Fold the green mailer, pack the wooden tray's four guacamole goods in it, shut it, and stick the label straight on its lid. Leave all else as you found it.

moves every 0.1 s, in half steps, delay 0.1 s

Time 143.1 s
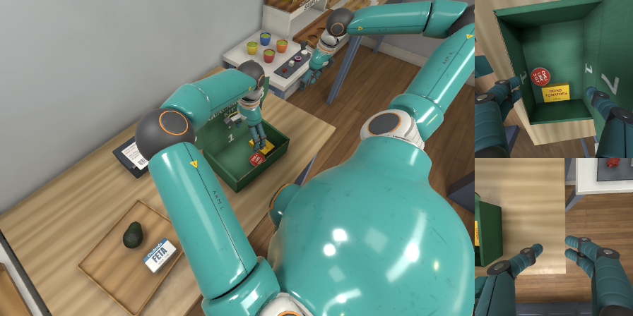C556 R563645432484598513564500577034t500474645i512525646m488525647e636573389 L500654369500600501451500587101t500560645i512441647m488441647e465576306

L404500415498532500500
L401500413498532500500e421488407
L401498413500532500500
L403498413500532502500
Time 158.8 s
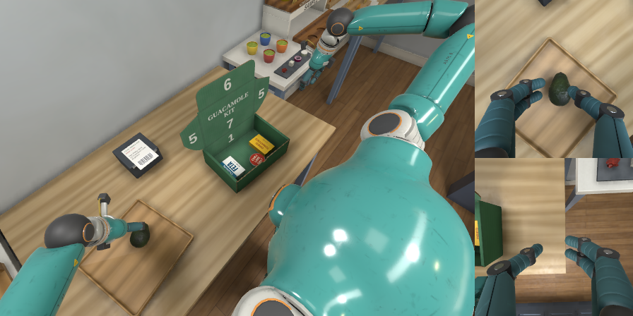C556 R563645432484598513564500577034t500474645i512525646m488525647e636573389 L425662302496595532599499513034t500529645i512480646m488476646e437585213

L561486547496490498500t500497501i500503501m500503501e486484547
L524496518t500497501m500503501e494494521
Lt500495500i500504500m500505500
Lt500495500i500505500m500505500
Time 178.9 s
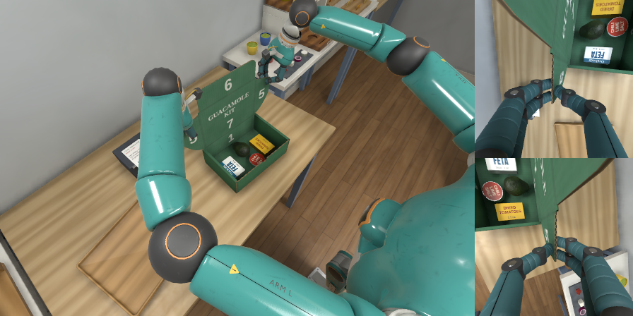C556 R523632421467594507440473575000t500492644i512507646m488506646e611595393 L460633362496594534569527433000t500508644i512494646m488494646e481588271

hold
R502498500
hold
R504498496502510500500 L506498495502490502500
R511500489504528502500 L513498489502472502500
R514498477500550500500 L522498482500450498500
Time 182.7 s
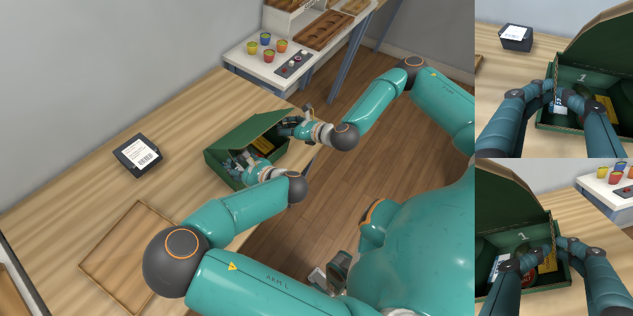C556 R536652386445552565580511559010t500486645i512512646m488514646e623612397 L494653347440552561566488574000t500508645i512494645m488494646e479591267

Ri500503500
hold
R506496495t500490501i500508501m500510500
R519488488502498498500t500482500i500517500m500520499e506484501
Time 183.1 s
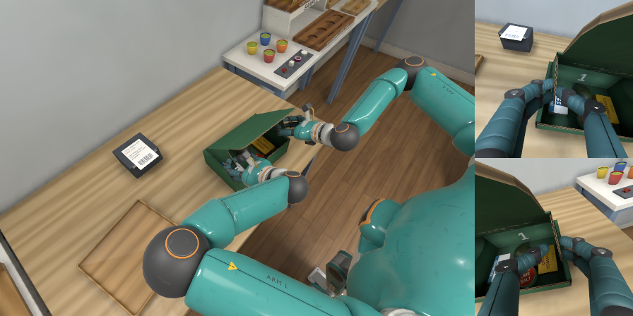C556 R536652386445552565580511559017t500484645i512517646m488519646e623611397 L494653346440552561566489574000t500508645i512494645m488494646e479591267

R532480479505492491500t500475500i500524500m500525499e515474505
R544478472508484483500t500473500i500527500m500525500e521468506
R553484489504482480500t500479500i500521500e545462508
R561492526494490482500
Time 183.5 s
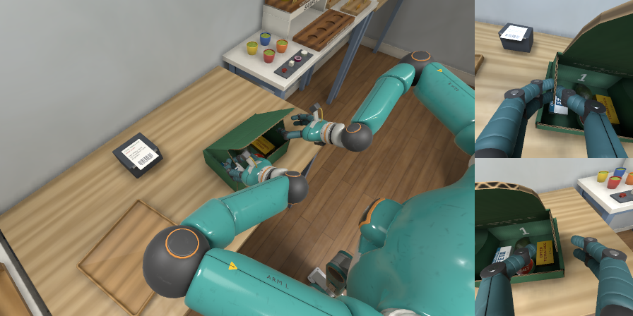C556 R543648380444554563575502566071t500456646i512542647m488546646e629605398 L494654346440552561566489574000t500508645i512494645m488494646e479591267

R551500553473500494500
R534508559447510511500
R511508553430516525500
R492506545421522534500e585484484
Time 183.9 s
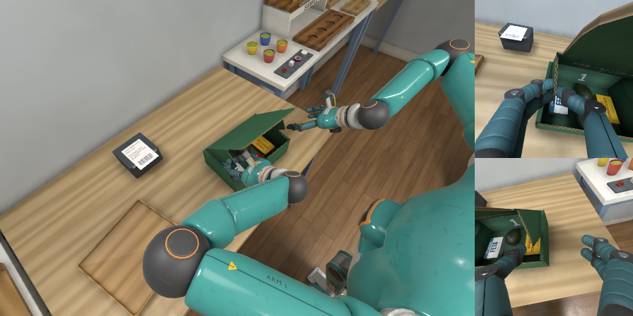C556 R553649391443568547576521561086t500448646i512551647m488551646e654599397 L494654346440552561566489574000t500508645i512494645m488494646e479591267

R479508538417524534500
R477510534412524530500
R479510534416522526500
R481506532424520521500 Lt500478487m500517492
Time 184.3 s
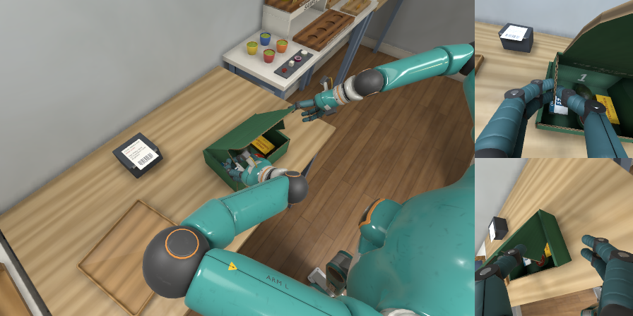C556 R549650399431571513573566518087t500447646i512551647m488551646e663599395 L494653346440552561566489574000t500508645i512494645m488494646e479591267

R484504522445514513500
R491502509472506507500
hold
hold
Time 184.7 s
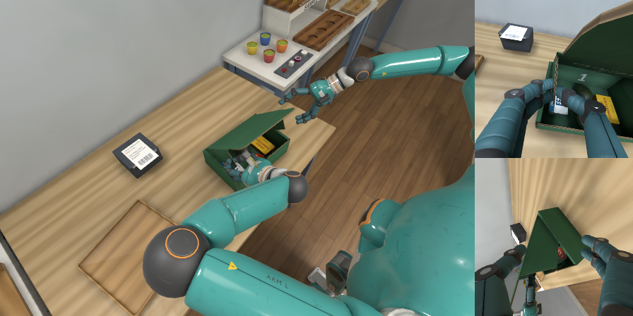C556 R546651403425566497566574489087t500447646i512551647m488551646e663602395 L494653346440552561566489574000t500508645i512494645m488494646e479591267

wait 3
R500502500
hold
hold
R500502500
hold
R498502496
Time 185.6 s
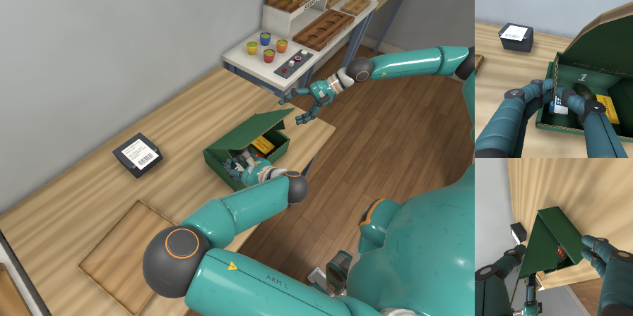C556 R546651402425566497566574489087t500447646i512551647m488551646e663602395 L494653346440552561566489574000t500508645i512494645m488494646e479591267

R482502484
R465502471
R454504462
R452506460
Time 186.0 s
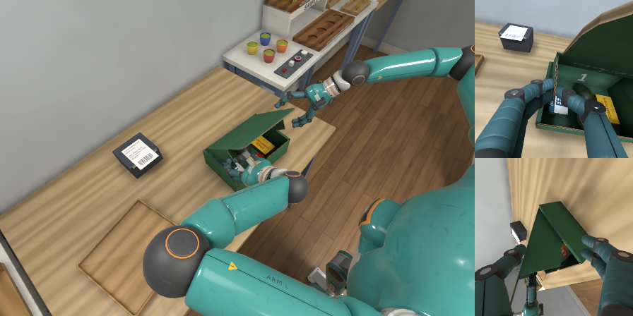C556 R540652397425566496566574489087t500447646i512551647m488551646e657604397 L494653346440552561566489574000t500508645i512494645m488494646e479591267

R454506462502502500500
R459506468e456506506
R472508477503500508500t500501500
R485514485503500514500
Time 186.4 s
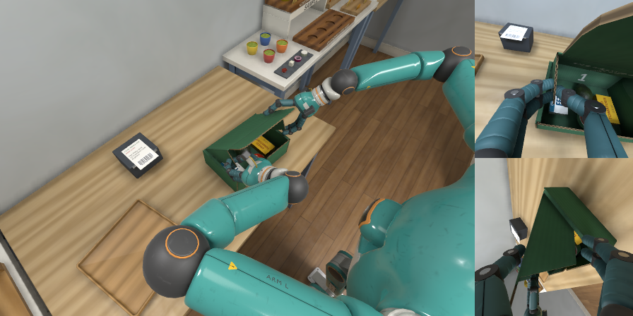C556 R531653390424565498565576490088t500446646i512551647m488551646e649606398 L494653346440552561566489574000t500508645i512494645m488494646e479591267

R495512492501500510500 L500502502
Rt500502500
Rt500503500i500503500
Ri500504500
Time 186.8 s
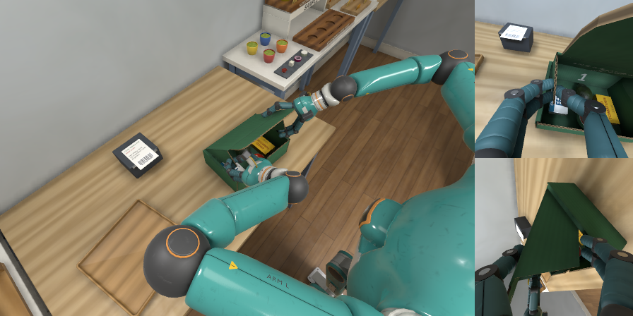C556 R530654389421561498561579490087t500446645i512549647m488551646e650608398 L494654346440552561566489574000t500508645i512494645m488494646e479591267

Rt500503500
Rt500503500i500505500 Lt500483491i500512495m500513495
Lt500494497i500504498m500504498
Rt500503500i500506500 Lt500501500i500499500m500499500
Lt500502500i500498500m500498500
Ri500507499 Lt500503500i500497500m500497500
Lt500504500i500496500m500496500
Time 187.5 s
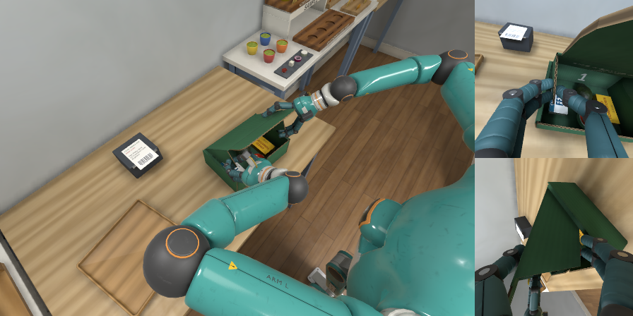C556 R530653389421561498561579490086t500447645i512549647m488551646e650608398 L494654347440552561566489574002t500511645i512491646m488491646e479591267

Rt500503500i500507499 Lt500505500i500493500m500493500
Rt500503501i500508500 Lt500505500i500492501m500492500
Li500495501m500493500
Ri500508500 Li500498501
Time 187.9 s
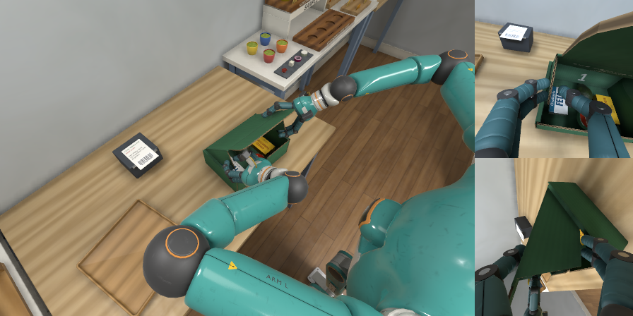C556 R530653389421561498561579490086t500448646i512550647m488551646e650608398 L494654347440552561566489574016t500516645i512484646m488482647e479591267

L500500498t500505500i500496500m500494499
Ri500509499 L507492485498502502500m500496500
R502508500500500500500 L515484470494506505500i500497500m500498500
L520478458489512507500m500501500e498466476
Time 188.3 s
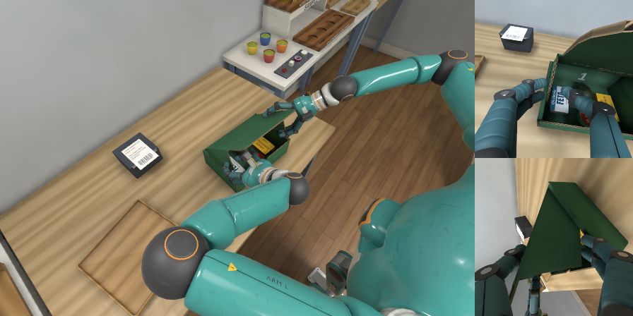C556 R530653389421561499561579490085t500448646i512550647m488551646e650608398 L496652344440552561568491573024t500521645i512481646m488477646e478590265

Rt500501500i500509499 L513476447481516508500m500503500
Ri500510499 L480484440478512498500
L448488441477504486500
L442464461472500477500
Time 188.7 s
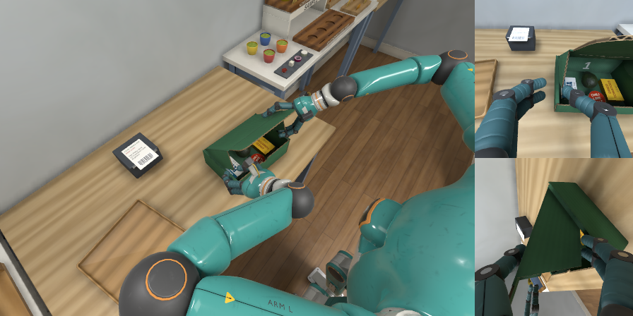C556 R530653389421561499561579490086t500448646i512550647m488551646e650608398 L492648331446562557573501568024t500521645i512480647m488480646e476581249

Ri500511499e500500500 L455432488467500471500e519432426
R502508500 L464414505465500467500
L471410511465500467500e517460490
Rt500501499i500511499 L473410515465500467500e510478517
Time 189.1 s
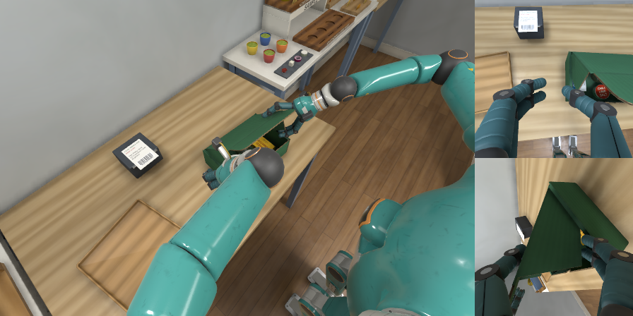C556 R530653389421561499561579491086t500448646i512550647m488551646e650608398 L484632330463585539573500568024t500521645i512480647m488480646e480569239

L493420531463500465500
Ri500511499 L521434554463500465500
Rt500500501i500511499 L549462574471500473500
Rt500500501 L566492582482500484500
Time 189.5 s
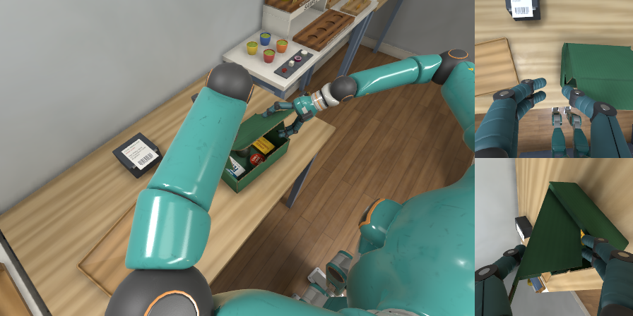C556 R530653389421561499561579491086t500448645i512551647m488551646e650607398 L486618338484597518573500568024t500521645i512480647m488480646e483566251

L572508582487500489500
L574512581487500489500e550502606
L574512581489500489500
Ri500512498 L574512583489500491500
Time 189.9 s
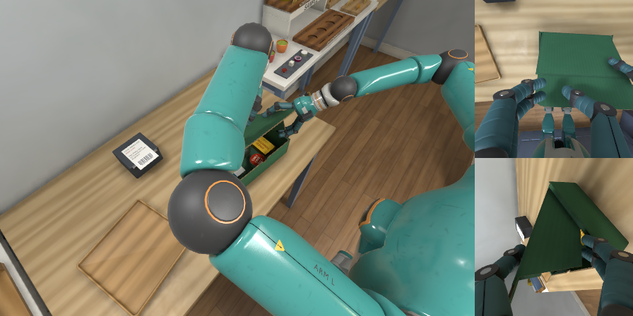C556 R530653389421561499561579491087t500447646i512551647m488551646e650607398 L505620358494600506573500568024t500521645i512480647m488480646e496566281

Rt500501499 L565512572491500491500e567516588
L552508557493500493500e561512567
L529502533498500496500
Ri500513499 L511504511
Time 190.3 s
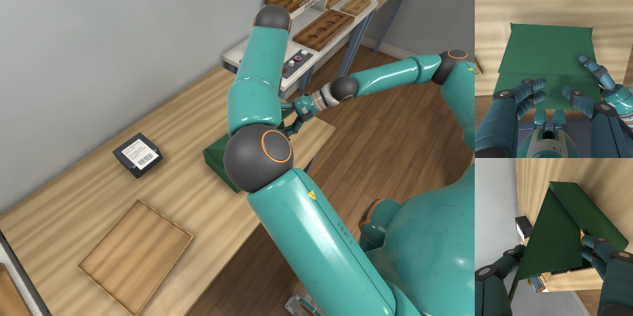C556 R530653389421561499561579491087t500447645i512550646m488551646e650608398 L516622370500600500574500568024t500521645i512480647m488480646e508570296

hold
L498500500500500500500
Rt500501501
hold
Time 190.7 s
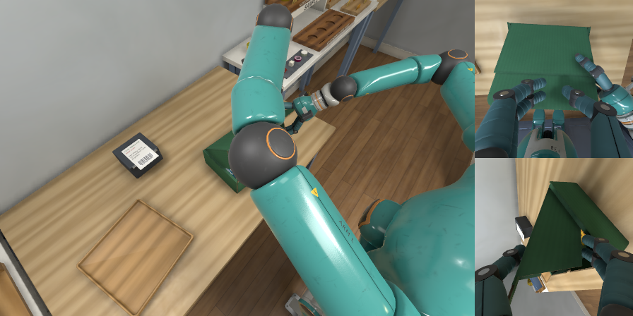C556 R530653389421561499561579491087t500447645i512551647m488551646e650608398 L516621370500600500574500568024t500521645i512480647m488480646e508570296

hold
L507510491
L518526480
L524536474502500502500
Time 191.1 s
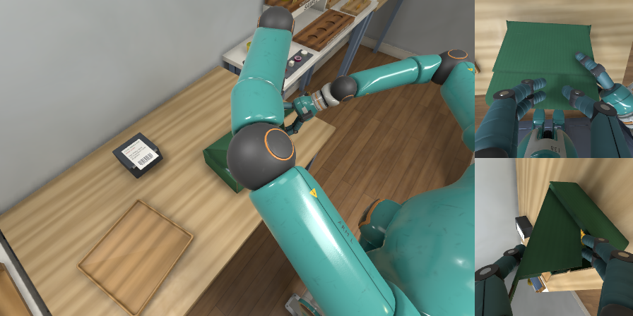C556 R530653389420561499560579491087t500448646i512551647m488551646e650608398 L518624368500600500574500568024t500521645i512480647m488480646e506569295

L525540471504500504500
L527542469509500507500
Rt500499500i500513498 L529546469513500511500
L526548473518500516500m500499501
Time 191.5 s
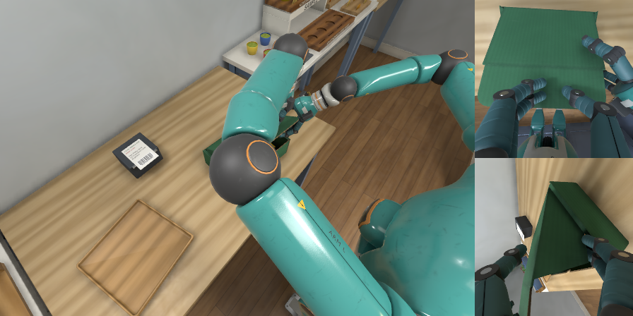C556 R530653389421561499561579491087t500448646i512551647m488553646e650608398 L524633362494600507574500568023t500521645i512480647m488481646e501568289

L524552476522500522500
L522558478526500524500
Ri500514499m500497501 L518560482528500523500
L507560493524500520500m500497502e513496513
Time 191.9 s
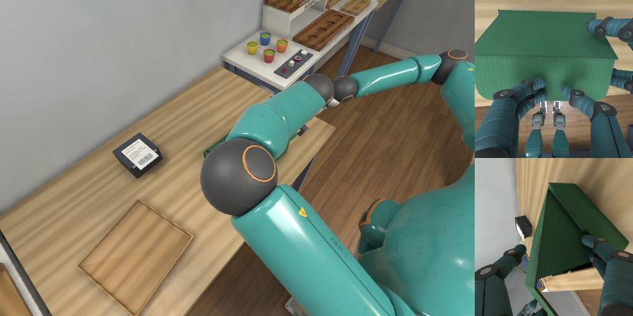C556 R530653389421561499561579491088t500447646i512551647m488554646e650608398 L528644358476594525574500568023t500521645i512481646m488481646e500565286

Rm500496501 L495560507520500516500e514504521
Ri500515498m500496500 L484554520513500511500i500498501m500499500e506518522
Rm500495500 L475544529i500497501m500501499
L476524524i500496502m500501499
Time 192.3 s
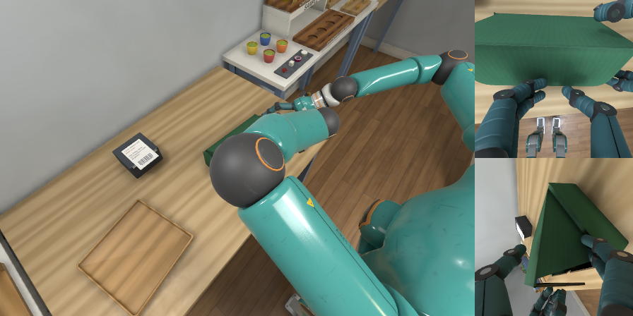C556 R530653389421561499561579491087t500447646i512550647m488552647e650608398 L526655360469588534574500567023t500521645i512482645m488479647e502568290

L485508513
Ri500516498 Li500495503
Rm500497500
Ri500516497 Li500495502
R502510502494490497500 L496504504
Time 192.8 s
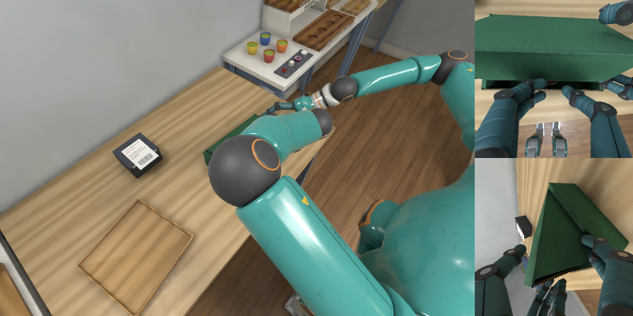C556 R530653389420561499560579491087t500447646i512551647m488551647e650608398 L525655362469588535574500567023t500521645i512481647m488480647e502569290

R502510504485478495500i500517497e498506498 L496506502500498502500i500495501
R502510504481472494500e496528498 L498506502
R502510502482470496500m500499500e490548497 L498506502500498500500
R502510500480468496500e480558496 L498508500
